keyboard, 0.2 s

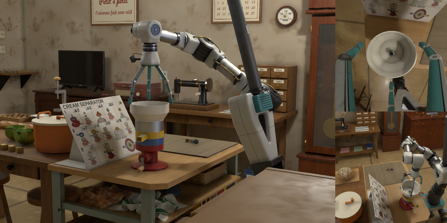R -72 239 1949, 0 100 0, 82 0 58, 175, tips 0 -96 199, 84 49 200, -82 48 200. Base. Camera 526, 0 14 99, 100 -1 0

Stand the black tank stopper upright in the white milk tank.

> r8 middle -2 0 0
